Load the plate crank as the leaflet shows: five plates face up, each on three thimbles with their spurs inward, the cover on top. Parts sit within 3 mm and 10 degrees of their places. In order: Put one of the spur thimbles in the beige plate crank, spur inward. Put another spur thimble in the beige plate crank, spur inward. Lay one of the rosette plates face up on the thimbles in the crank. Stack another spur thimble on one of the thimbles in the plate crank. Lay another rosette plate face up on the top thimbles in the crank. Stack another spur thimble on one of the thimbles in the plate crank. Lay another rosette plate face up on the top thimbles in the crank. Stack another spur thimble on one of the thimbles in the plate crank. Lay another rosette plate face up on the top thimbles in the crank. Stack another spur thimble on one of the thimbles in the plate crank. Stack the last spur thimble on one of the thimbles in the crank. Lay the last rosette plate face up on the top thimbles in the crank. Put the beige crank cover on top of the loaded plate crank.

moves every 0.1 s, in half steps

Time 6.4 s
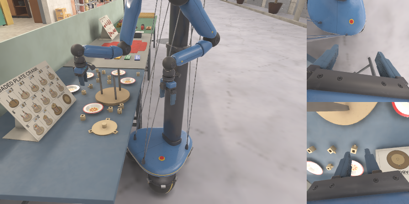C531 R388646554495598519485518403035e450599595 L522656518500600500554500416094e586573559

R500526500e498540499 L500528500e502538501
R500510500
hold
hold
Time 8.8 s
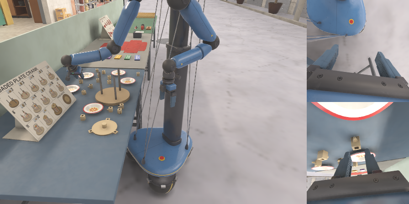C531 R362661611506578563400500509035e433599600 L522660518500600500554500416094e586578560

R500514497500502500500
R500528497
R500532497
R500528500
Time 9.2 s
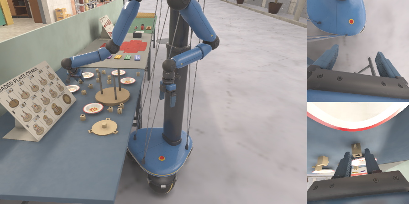C531 R362666611507578563401500510035e431598599 L522659518500600500554500416094e586578560

R500520500
R500512500
hold
hold
R500500500500500500480
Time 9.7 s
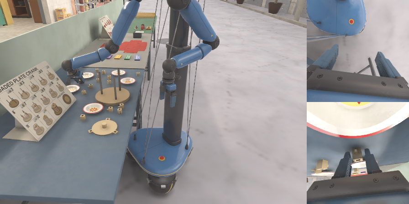C531 R362669611507578563401500510035e430597599 L522659518500600500554500416094e586578560

hold
hold
hold
hold
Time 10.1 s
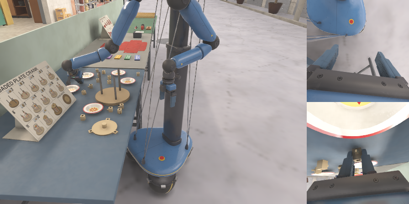C531 R362669611507578563401500510022e430597599 L522660518500600500554500416094e586578560

hold
hold
R500500500500500500493
R500500500500500500504
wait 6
R500480500
R501458498
R508430491497494500500
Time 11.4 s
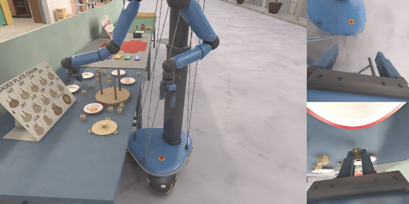C531 R362663610506578562400500510022e431598599 L522660518500600500554500416094e586578560

R517410480493482499500
R530410460487466500500
R542418444484452500500
R551422433484442500500
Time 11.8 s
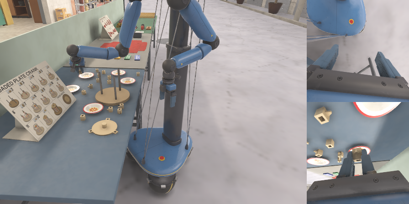C531 R369643600488584553402499480022e446604602 L522660518500600500554500416094e586578560

R558422424485436503500
R562420422489432507500
R565418424494432508500
R568420424497432510500
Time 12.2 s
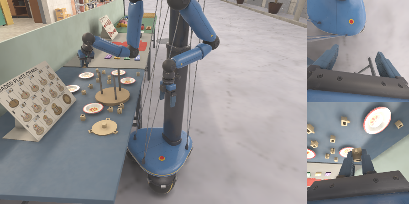C531 R383625584461586533424491436022e462608607 L522660518500600500554500416094e586578560

R572424422501434511500
R579436420508434512500
R586452418512432510500
R588476419515434507500
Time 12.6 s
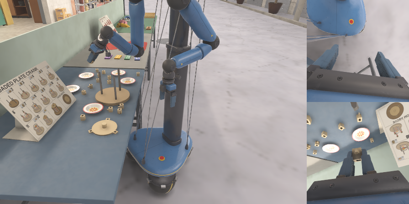C531 R399613569444581517460491409022e471608614 L522660518500600500554500416094e586578560

R585500423518440507500
R563520443515456504500
R536532470507474501500
R514528486503488500500
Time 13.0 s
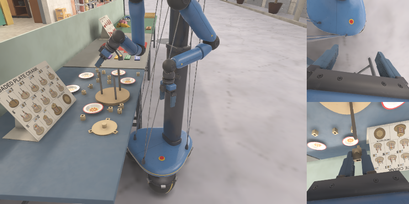C531 R413617557437578504493500400022e473608621 L522660518500600500554500416094e586578560

hold
R501502498
hold
hold
R503510500
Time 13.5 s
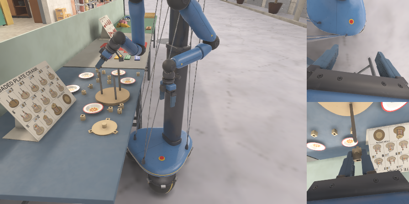C531 R413618556437578504493500400022e473608622 L522660518500600500554500416094e586578560

R503524503
R503530503
R502528501
R500528500
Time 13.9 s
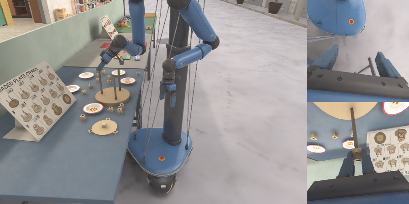C531 R414624557437578504493500400022e474607625 L522659518500600500554500416094e586578560

R500530500
R500544500
R500564500
R500578500
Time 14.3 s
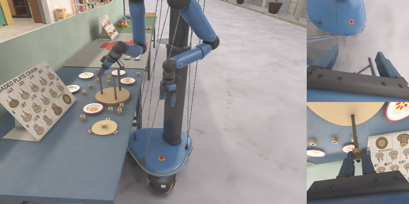C531 R413634557437577504493500400022e475607628 L522660518500600500554500416094e586578560

R500586500
R500588500
R500586500
R500574500
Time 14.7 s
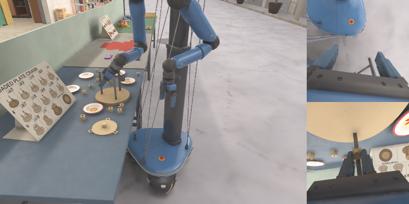C531 R413653557437577504493500400022e476606630 L522659518500600500554500416094e586578560

R500556500
R500538500
R500526500501500498515
R500514500501500498509
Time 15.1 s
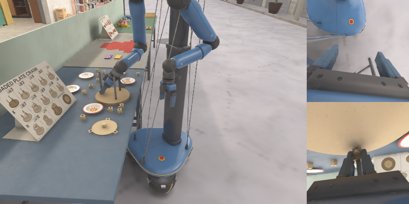C531 R413663557437578505493500400022e476607629 L522659518500600500554500416094e586578560

hold
hold
hold
hold
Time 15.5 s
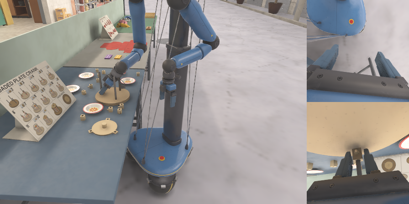C531 R413663557437578505493501400032e476607629 L522660518500600500554500416094e586578560

hold
hold
R500484500
R500462500
R500436500
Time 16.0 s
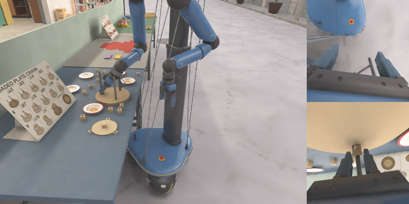C531 R413661557437578505493500400031e476606629 L522660518500600500554500416094e586578560

R500412500
R500392500
R500382500
R498378499
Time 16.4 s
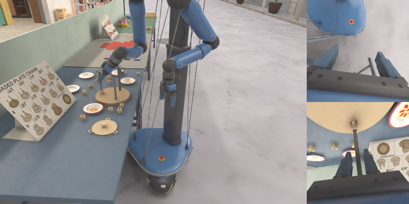C531 R414637557438578504494500400031e476607628 L522660518500600500554500416094e586578560

R492384501500502503504
R457408508500506503500
R418440518500508503500
R394476524500510503500
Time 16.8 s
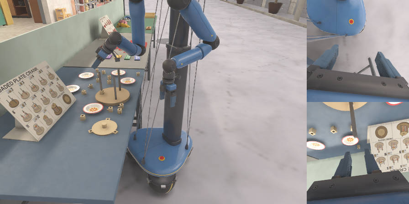C531 R405617558437577506491500400035e473608619 L522660518500600500554500416094e586578560

R386506528499510504500
R385528529497508503500
R388540529496506502500
R390548529496504502500
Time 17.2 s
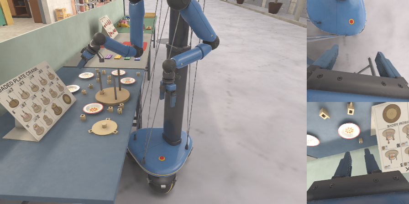C531 R380622565436577508484498401035e469608612 L522659518500600500554500416094e586578560

R393554528494504501500
R395556527494504501500
R396558522497504500500
R397560518498504499500
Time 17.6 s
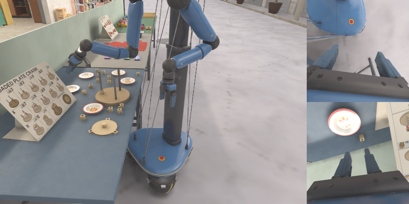C531 R360632570437577507482495402035e460607606 L522659518500600500554500416094e586578560

R396562512498504499500
R397564503503506500500
R400564492506508499500
R412566487506508499500
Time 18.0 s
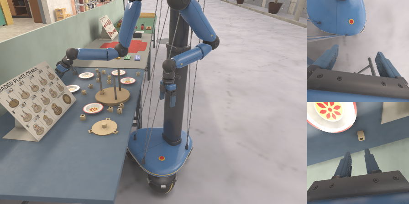C531 R334648571438578512477497403035e442603599 L522659518500600500554500416094e586578560

R429566485506506499500
R456556490504504498500
R481540495
R495522496500500500500
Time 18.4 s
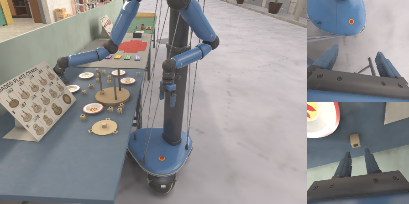C531 R323660569440578517473500404035e429596593 L522660518500600500554500416094e586578560

hold
R501500498
hold
hold
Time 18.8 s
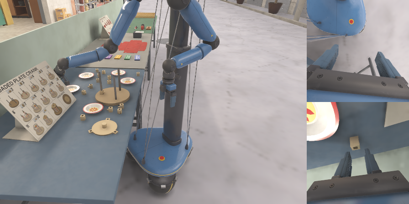C531 R323661569440578517473500404035e429596593 L522660518500600500554500416094e586578560

hold
R500514503502498501500
R503530505
R502532504500498500500
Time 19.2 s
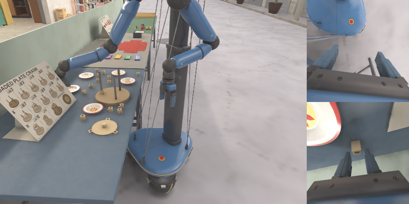C531 R324665570439578517474501403035e428595593 L522660518500600500554500416094e586578560

R500528500
R500520500
R500512500
R500504500
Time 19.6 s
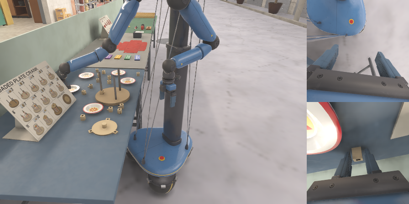C531 R324669570439578516475500403035e427594592 L522660518500600500554500416094e586578560

hold
hold
R500500500500500500481
hold
hold
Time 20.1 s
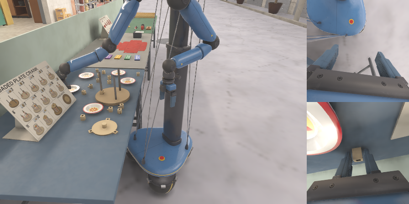C531 R324669570439578516475500403025e427594592 L522660518500600500554500416094e586578560

hold
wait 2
R500498500500500500493
R500498500500500500504
hold
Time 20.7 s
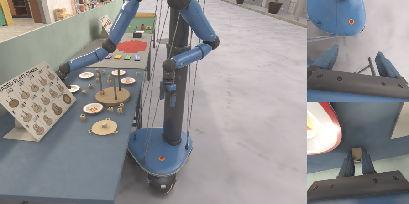C531 R324669570439578516475500403022e427594592 L522660518500600500554500416094e586578560

hold
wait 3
R500482500
R503458500
R516430503500498500500
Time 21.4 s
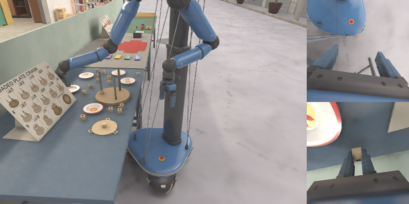C531 R324663570439578516475500403022e429596593 L522660518500600500554500416094e586578560

R533412507500496500500
R556412510500494500500
R577418514498492499500
R592424517498490499500
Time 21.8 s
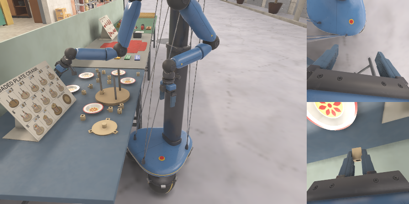C531 R338643572439578511481499402022e443603600 L522660518500600500554500416094e586578560

R600426518500490500500
R598430519500490500500
R592436517500490500500
R572452513500492497500
